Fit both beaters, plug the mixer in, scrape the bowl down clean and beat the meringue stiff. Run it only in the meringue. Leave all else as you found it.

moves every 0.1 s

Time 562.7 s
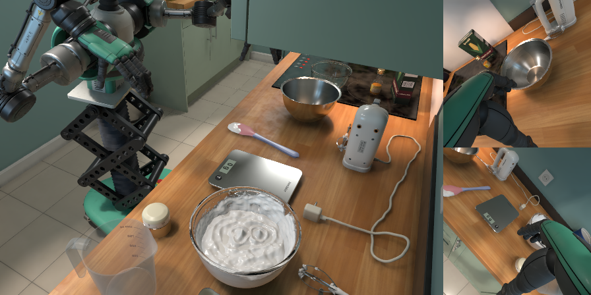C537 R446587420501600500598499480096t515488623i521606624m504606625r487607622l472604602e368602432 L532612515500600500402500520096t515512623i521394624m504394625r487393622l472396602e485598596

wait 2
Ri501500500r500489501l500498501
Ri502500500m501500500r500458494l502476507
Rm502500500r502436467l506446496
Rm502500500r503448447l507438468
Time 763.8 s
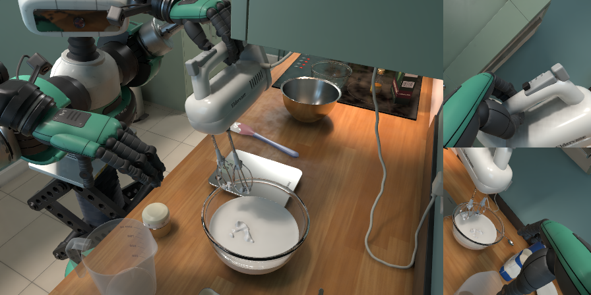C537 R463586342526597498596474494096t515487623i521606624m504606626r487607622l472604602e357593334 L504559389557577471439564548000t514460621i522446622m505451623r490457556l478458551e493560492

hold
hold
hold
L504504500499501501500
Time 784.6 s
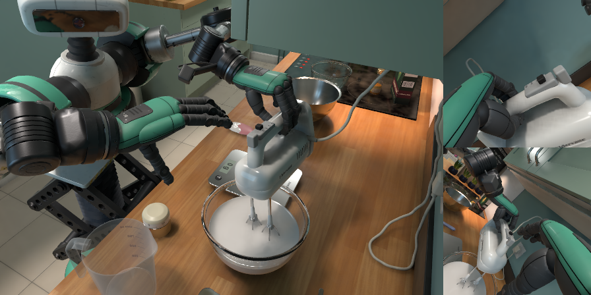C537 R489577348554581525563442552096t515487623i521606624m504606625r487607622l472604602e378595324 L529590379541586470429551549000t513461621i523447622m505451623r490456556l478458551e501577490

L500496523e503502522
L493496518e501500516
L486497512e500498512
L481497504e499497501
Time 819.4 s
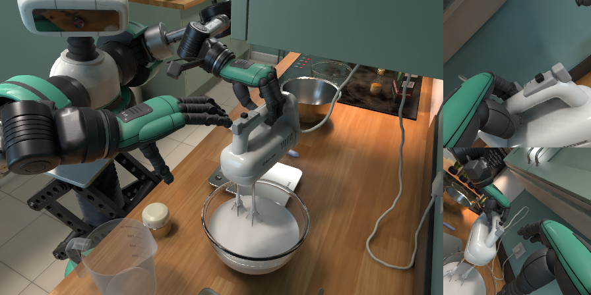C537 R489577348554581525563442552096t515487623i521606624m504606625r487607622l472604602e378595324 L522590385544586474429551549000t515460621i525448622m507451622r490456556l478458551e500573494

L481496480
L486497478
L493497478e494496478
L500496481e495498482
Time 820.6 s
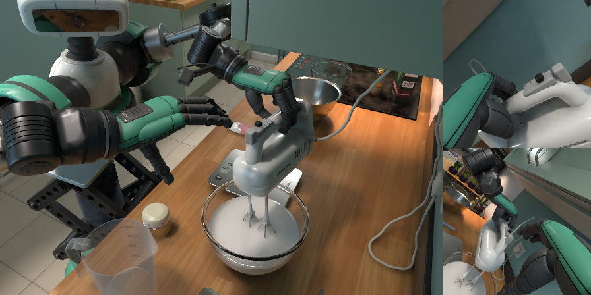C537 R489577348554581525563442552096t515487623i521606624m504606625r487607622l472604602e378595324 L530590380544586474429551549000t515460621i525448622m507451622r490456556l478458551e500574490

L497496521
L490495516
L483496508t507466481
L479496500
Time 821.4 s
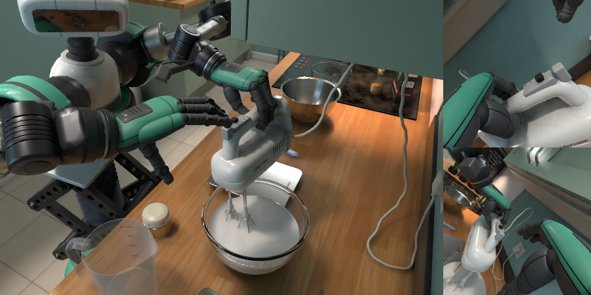C537 R489577348554581525563442552096t515487623i521606624m504606625r487607622l472604602e378595324 L518590381544586474429551549000t515460621i525448622m507451622r490456556l478458551e499572490

L493496478e494496478
L500496481e495498482
L507496487
L514496494
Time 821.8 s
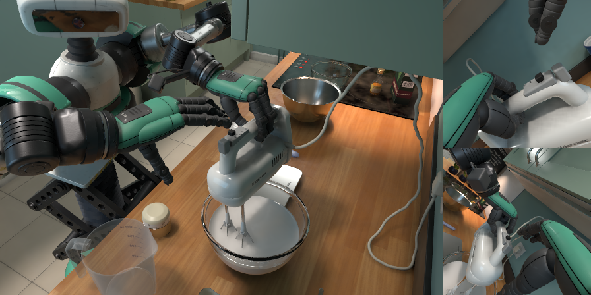C537 R489577348554581525563442552096t515487623i521606624m504606625r487607622l472604602e378595324 L518590372544586475429551549000t515460621i525448622m507451622r490457556l478458551e497571481

L518497503
L519496511
L518496517
L516496522
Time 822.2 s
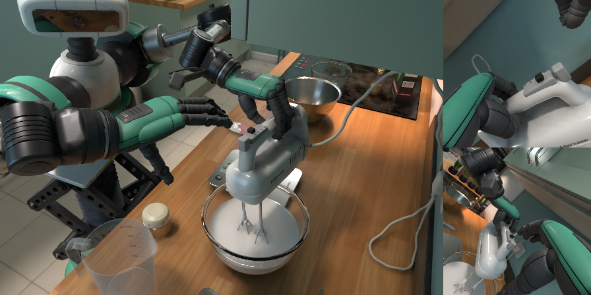C537 R489577348554581525563442552096t515487623i521606624m504606625r487607622l472604602e378595324 L527590375544586474429551549000t515460621i525448622m507451622r490457556l478458551e499573485

L510496524e504500523
L504496524e503500522
L496496521e502500519
L489496516e500497514
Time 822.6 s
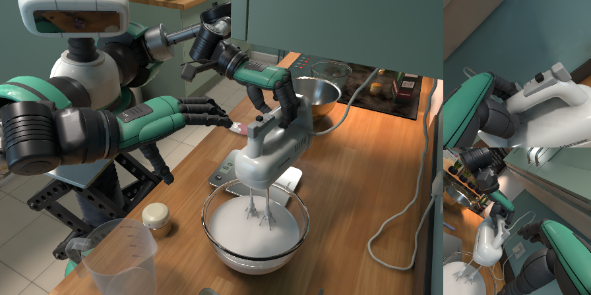C537 R489577348554581525563442552096t515487623i521606624m504606625r487607622l472604602e379595324 L530590385544586474429551549000t515460621i525448622m507451622r490457556l478458551e500574495

L483496508
L479496500
L477496492
L478497485
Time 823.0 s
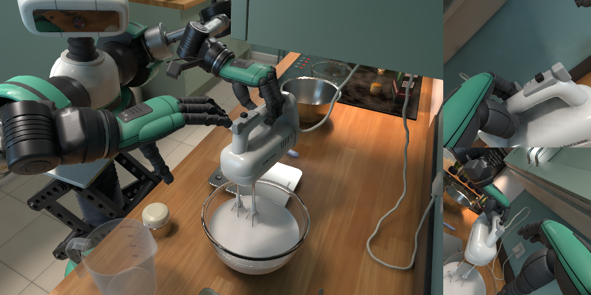C537 R489577348554581525563442552096t515487623i521606624m504606625r487607622l472604602e378595324 L522590385544586474429551549000t515460621i525448622m507451622r490457556l478458551e500573495

L481497480
L486496477
L493496478i495516491e494496478
L500496481e495498482
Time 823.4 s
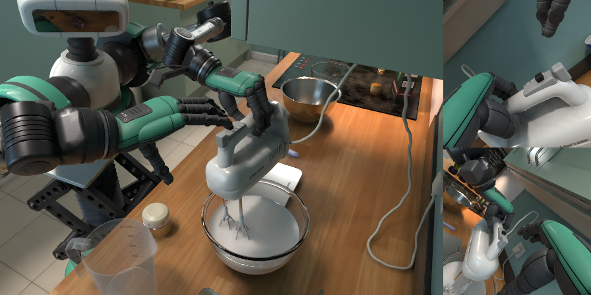C537 R489577348554581525563442552096t515487623i521606624m504606625r487607622l472604602e378595324 L517590376544586474429551549000t515460621i524448622m507451622r490457556l478458551e498571484

L507496487e497500488
L514496494i497518491e500502497
L518496503e502502503
L519496511e504502512
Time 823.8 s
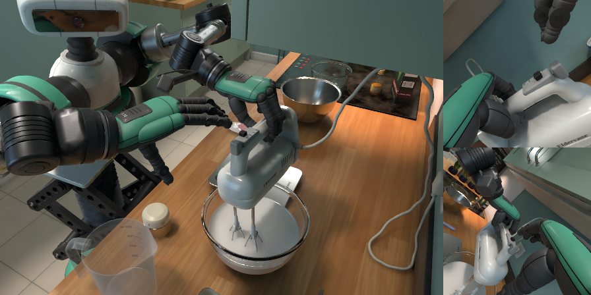C537 R489577348554580525563442552096t515487623i521606624m504606625r487607622l472604602e378595324 L522590372544586475429551549000t515459621i521447622m506452622r490457556l478458551e497572482

L518497517e505502517
L516497522
L510497524
L504496525
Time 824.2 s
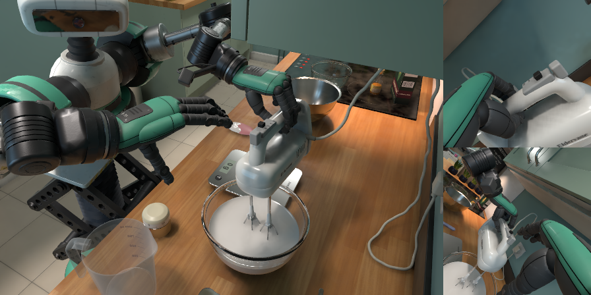C537 R489577348554581525563442552096t515487623i521606624m504606625r487607622l472604602e378595324 L530590380544586474429551549000t515459621i521447622m506452622r490457555l478458551e500574490

L496495521
L489496516
L483496508
L479496500e498495498
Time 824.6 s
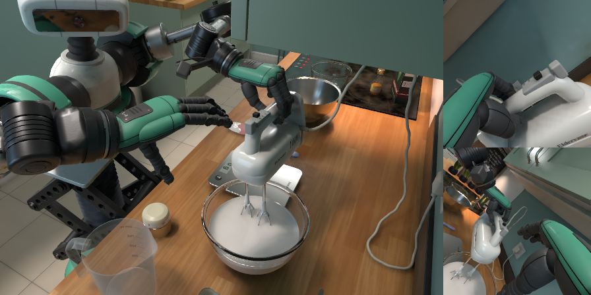C537 R489577348554581525563442552096t515487623i521606624m504606625r487607622l472604602e378595324 L527590387544586474429551549000t515459621i521447622m506452622r490457555l478458551e500574497

L482496496e497493494
L490497497t505467481i498519490
hold
L499496502
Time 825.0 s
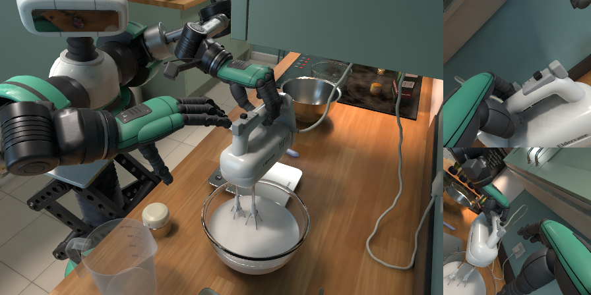C537 R489577348554580525563442552096t515487623i521606624m504606625r487607622l472604602e378595324 L522590386544586474429551549000t515459621i522447621m506452622r490457556l478458551e500572495

L499496502
Li497517491
hold
hold
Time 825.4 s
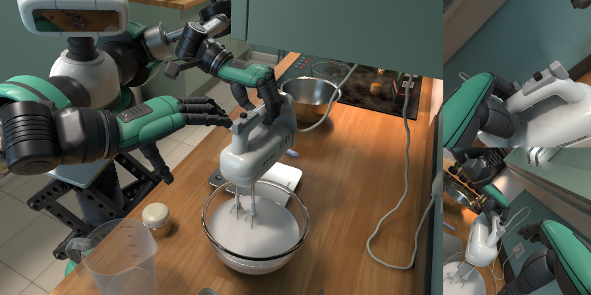C537 R489577348554581525563442552096t515487623i521606624m504606625r487607622l472604602e378595324 L522590386544586474429551549000t515459621i523448621m506452622r490457556l478458551e500572495

Lt505467481i496516492
L497496500
L490496493499501499500
L483497485500501498500i495514494
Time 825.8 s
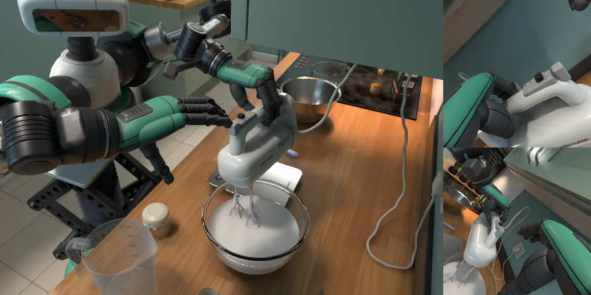C537 R489577348554581525563442552096t515487623i521606624m504606625r487607622l472604602e378595324 L521590385545586474430552549000t515460621i525448621m507452622r490456556l478458551e500572494

L483497478500501498500
L489496476i495513494
L497496479i493510495
L504497484e496499485
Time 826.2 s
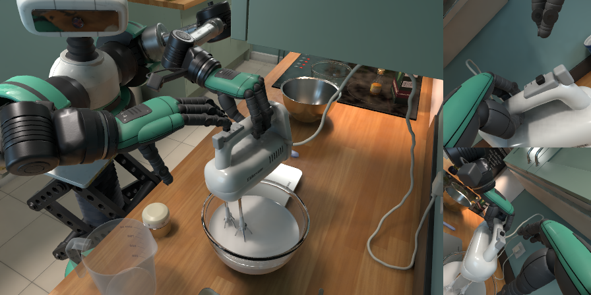C537 R489577347554581525563442552096t515487623i521606624m504606625r487607622l472604602e378595324 L517590375546585474431553550000t515460621i527449621m507451622r490456556l478458551e498572484

L511497492e498499494
L515496498i496518491e500500500
L518495507i497520490
L519496514
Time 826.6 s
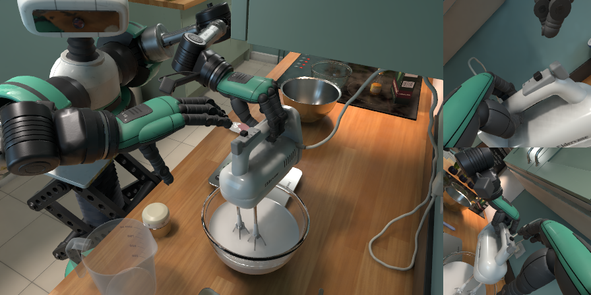C537 R489577348554581525563442552096t515487623i521606624m504606625r487607622l472604602e378595324 L524590373546585474431552550000t515459621i523448622m506451622r490457556l478458551e498572483

L517496520i496516491
L513497523
L507496524
L500496523e502499522
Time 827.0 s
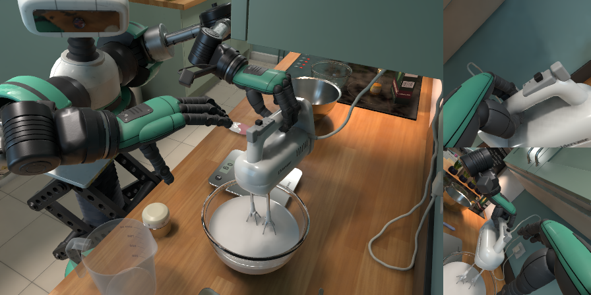C537 R489577348554581525563442552096t515487623i521606624m504606625r487607622l472604602e378595324 L530590382546585474431553550000t515459621i524448621m506451622r490457556l478458551e500574492

L493496518i496515493e500496518
L486496512
L481496504
L478497497i497518491
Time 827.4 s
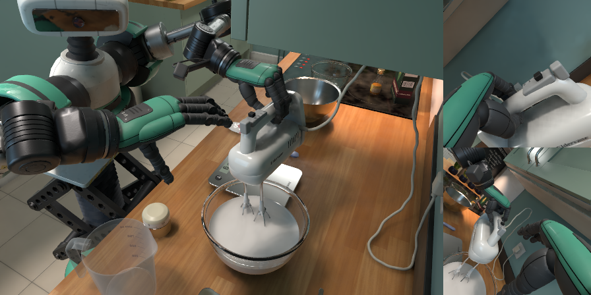C537 R489577348554581525563442552096t515487623i521606624m504606625r487607622l472604602e378595324 L526590387546585474431553550000t515459621i522447622m506452622r490457556l478458551e500573497

L477497488
L479496482
L484496478
L489496477e494495477
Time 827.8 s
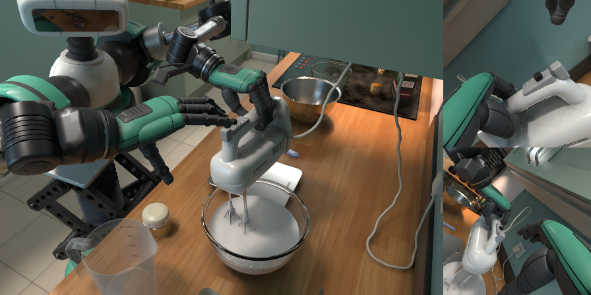C537 R489577348554581525563442552096t515487623i521606624m504606625r487607622l472604602e378595324 L518590380546585474431553550000t515459621i522448622m506452622r490456556l478458551e499572489

L496496480e494496479
L504496484e496499485
L511496491e499502492
L515497498e501503498
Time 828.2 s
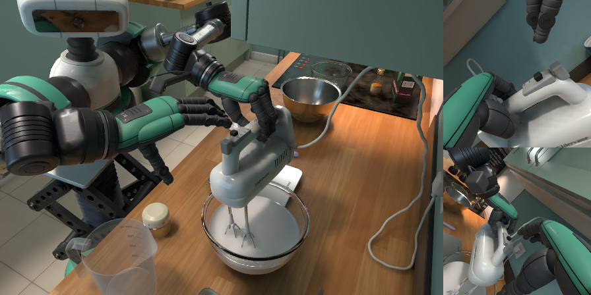C537 R489577348554580525563442552096t515487623i521606624m504606625r487607622l472604602e378595324 L519590372546585474431552550000t515459621i522448622m506451622r490456556l478458551e497571482

L519496507e503502508
L520497514
L517496520
L513496523
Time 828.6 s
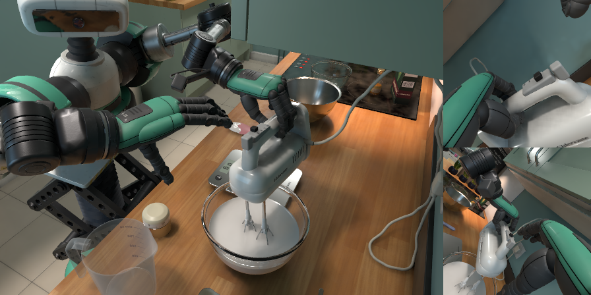C537 R489577348554581525563442552096t515487623i521606624m504606625r487607622l472604602e378595324 L528590377546585474431553550000t515459621i522448622m506452622r490457556l478458551e499573487

L507496524
L500496523
L492496518e500496518
L486496512
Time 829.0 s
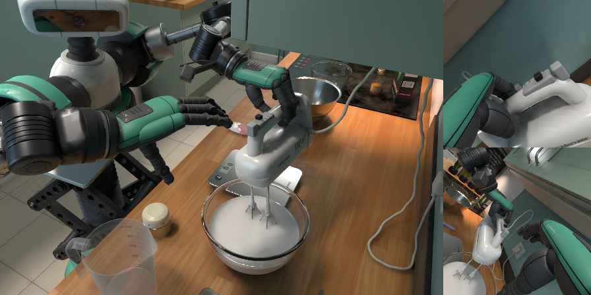C537 R489577348554581525563442552096t515487623i521606624m504606625r487607622l472604602e378595324 L530590386546585474431553550000t515459621i522448622m506452622r490457556l478458551e500574496

L481496504
L478497497
L477496488
L479497482
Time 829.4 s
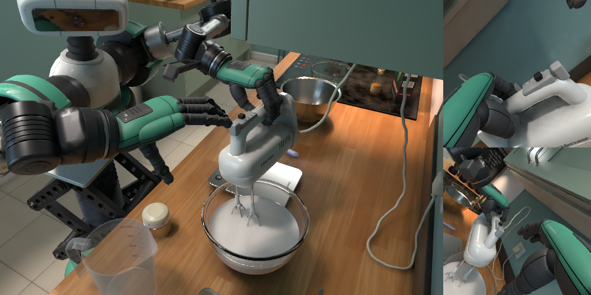C537 R489577348554581525563442552096t515487623i521606624m504606625r487607622l472604602e378595324 L521590385546585474431553550000t515459621i522448622m506452622r490456556l478458551e500572494

L484496478
L489496477t504467482i497517491e494496475
L497496480e494496479
L504496484e496499485
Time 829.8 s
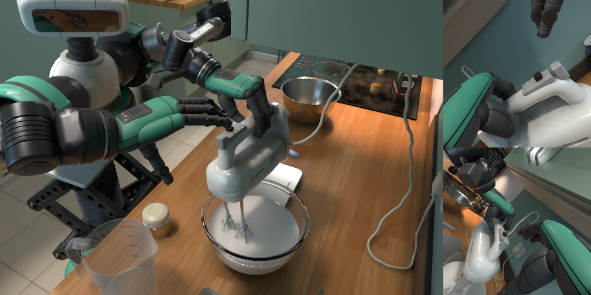C537 R489577348554581525563442552096t515487623i521606624m504606625r487607622l472604602e378595324 L517590375546585474431552550000t515459621i522448622m506452622r490456556l478458551e497571484

L511496491e498500491
L515497498
L518496507
L520496514
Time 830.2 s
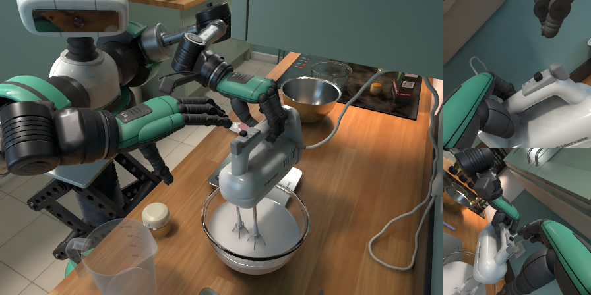C537 R489577348554581525563442552096t515487623i521606624m504606625r487607622l472604602e378595324 L524590373546585474431552550000t515459621i522448621m506452622r490457556l478458551e498572483

L517496520
L513497524
L507496524
L501496523e502499523
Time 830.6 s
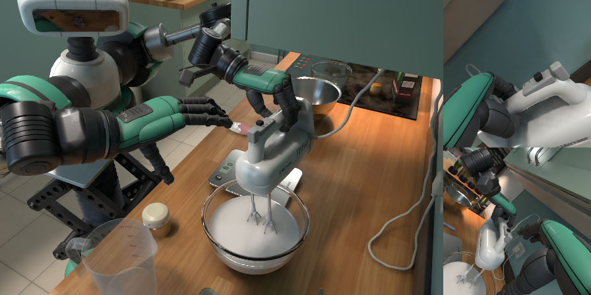C537 R489577348554581525563442552096t515487623i521606624m504606625r487607622l472604602e378595324 L530590382546585474431553550000t515460621i522448621m506452622r490457556l478458551e500574492

L492496518e500496518
L486496512e499496510
L481496504e498495501
L478497497
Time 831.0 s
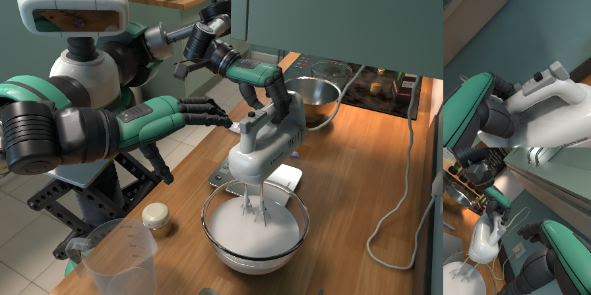C537 R489577348554581525563442552096t515487623i521606624m504606625r487607622l472604602e378595324 L526590387546585474431553550000t515460621i522448621m506452622r490457556l478458551e500573497

L477496488
L479496482
L484496478
L489496477
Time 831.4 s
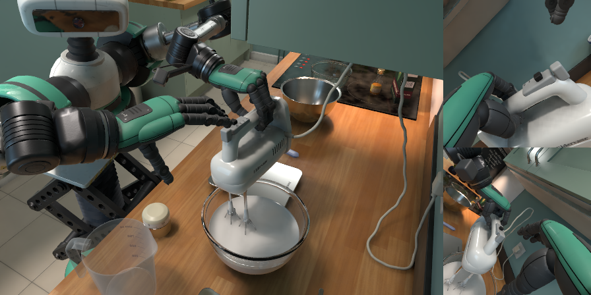C537 R489577348554581525563442552096t515487623i521606624m504606625r487607622l472604602e378595324 L518590380546585474431553550000t515459621i522448621m506452622r490457556l478458551e498571489

L496496480
L503497484e496499485
L511497491e498500491
L516496497e500500500
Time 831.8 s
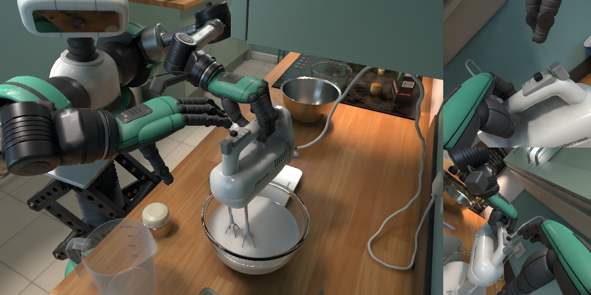C537 R489577348554581525563442552096t515487623i521606624m504606625r487607622l472604602e378595324 L519590372546585474431552550000t515459621i522448621m506452622r490457556l478458551e497571482

L519496507
L519496514
L517496520
L513496523
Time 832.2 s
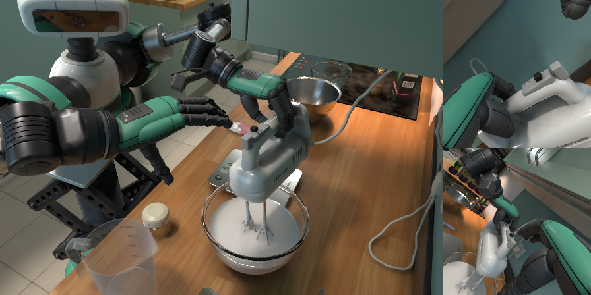C537 R489577348554581525563442552096t515487623i521606624m504606625r487607622l472604602e378595324 L528590377546585474431553550000t515459621i522448621m506452622r490457556l478458551e499573487

L507497524
L500496523t503467481i498516492
L493496519e500496518
L486496513
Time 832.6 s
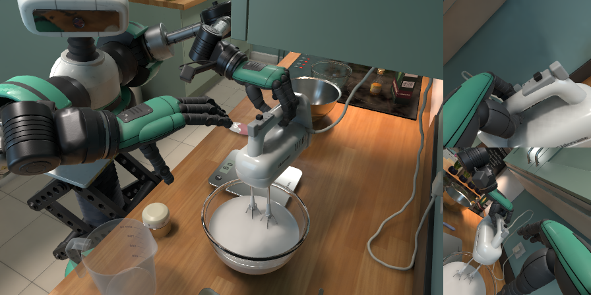C537 R489577348554581525563442552096t515487623i521606624m504606625r487607622l472604602e378595324 L530590386546585474431553550000t514459621i520447621m506452622r490456556l478458551e500573496

L481496504i499518491
L478497496
L477496488
L479496482i498516492
